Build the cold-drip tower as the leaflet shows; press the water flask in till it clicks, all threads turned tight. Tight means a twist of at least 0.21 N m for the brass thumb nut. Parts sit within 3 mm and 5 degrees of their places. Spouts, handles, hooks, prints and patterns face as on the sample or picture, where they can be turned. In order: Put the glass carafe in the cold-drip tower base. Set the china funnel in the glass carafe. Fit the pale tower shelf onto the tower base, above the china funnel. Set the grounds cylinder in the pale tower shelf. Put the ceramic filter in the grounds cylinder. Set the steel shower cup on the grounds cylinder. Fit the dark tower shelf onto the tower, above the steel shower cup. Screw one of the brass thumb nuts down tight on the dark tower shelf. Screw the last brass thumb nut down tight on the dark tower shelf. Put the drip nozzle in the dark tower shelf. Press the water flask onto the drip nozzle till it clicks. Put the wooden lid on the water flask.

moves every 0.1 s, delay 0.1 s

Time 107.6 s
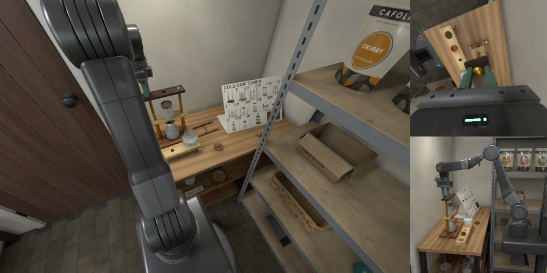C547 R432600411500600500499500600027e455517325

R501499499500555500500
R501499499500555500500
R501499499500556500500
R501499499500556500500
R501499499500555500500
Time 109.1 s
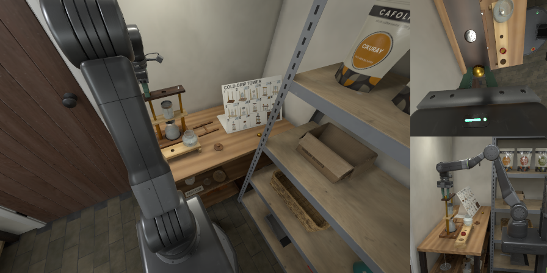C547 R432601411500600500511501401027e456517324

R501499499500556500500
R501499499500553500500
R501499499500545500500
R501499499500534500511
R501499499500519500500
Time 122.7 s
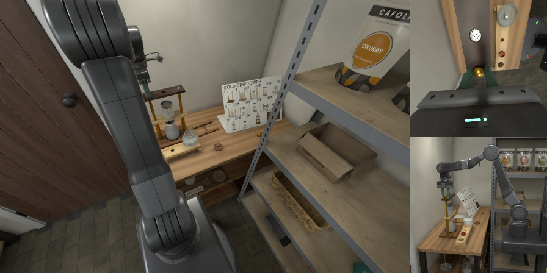C547 R432601411500600500535500406028e455517325

hold
hold
R500499499501513500500
R500499499501525500500
R500499499500525500500
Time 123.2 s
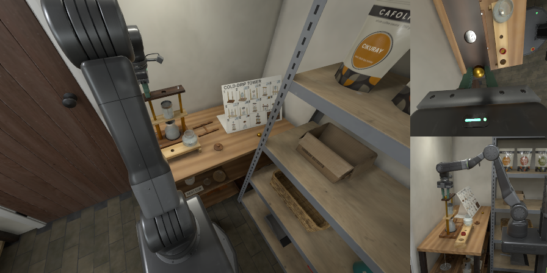C547 R432601411500600500520500402027e455517325

R500499499500519500500
R500499499500511500500
hold
hold
R501499499500512500500
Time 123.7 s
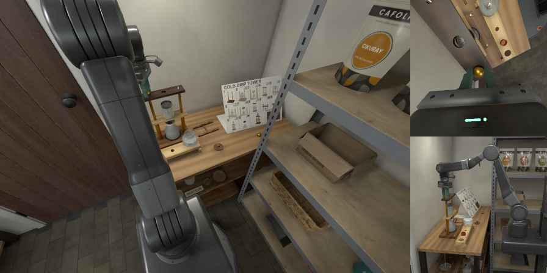C547 R432601411500600500497500400026e455517325

R501499499500523500500
R500499499500519500500
hold
hold
hold
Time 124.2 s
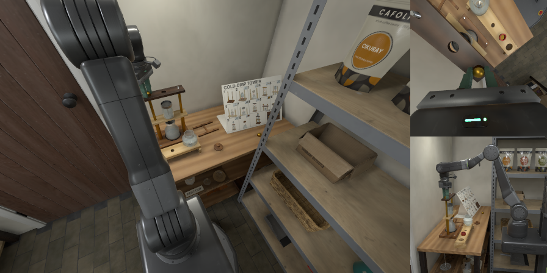C547 R432601411500600500476500403027e455517325

R500499499501502500515
hold
hold
hold
hold
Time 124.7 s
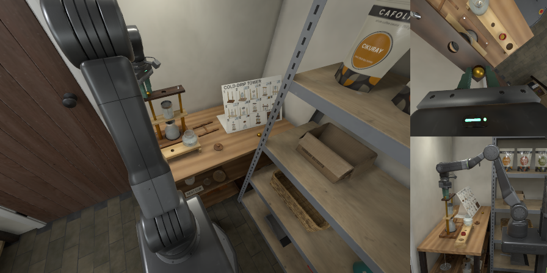C547 R432601411500600500475500403042e455517325

R501500499500500500500
R501495499
R500485499
R503476498500499500500
R508473496500496500500
R520479493500490500500
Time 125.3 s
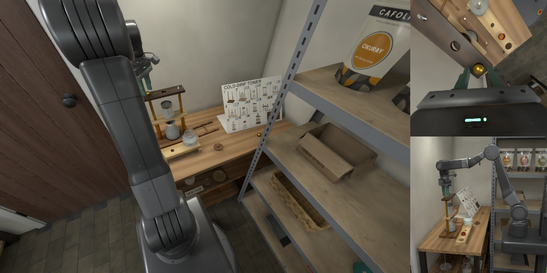C547 R433594411500600500476500403042e457516322

R533489489500483500500
R546501487500476500500
R555510487500470500500
R560517490500466500500
R560520494500464500500
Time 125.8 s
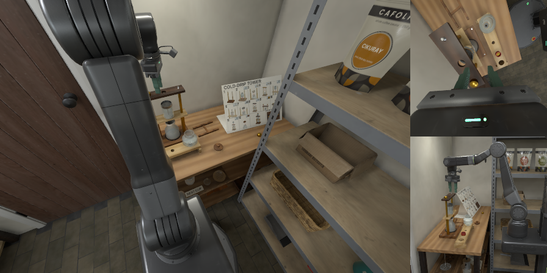C547 R455593406500600500517500401042e466512316

R559523498500464500506
R558526502500463499500
R557529505500463499500
R555531508500463499500
R554533509500464499500
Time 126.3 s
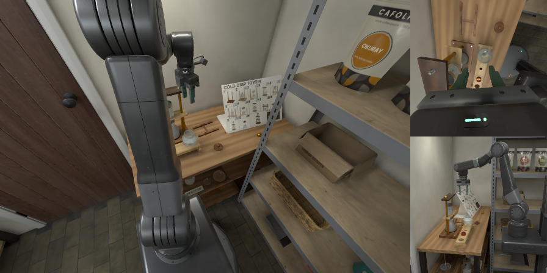C547 R486607407499600500574501433048e475514323

R552534510500464499500
R552534510500465500500
R551535511500465500500
R551535511501465499500
R550535511501465499500
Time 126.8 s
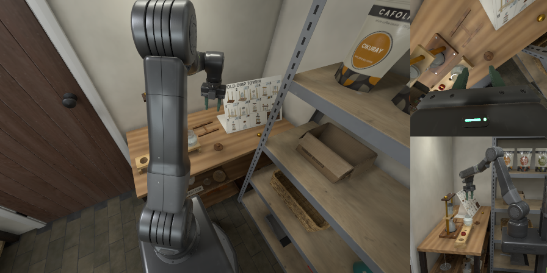C547 R514626413499600499600501492048e486523339

R550535511500465499500
R551536512500465499500
R551535512501465500500
R551534511501465500500
R551534511501465499500
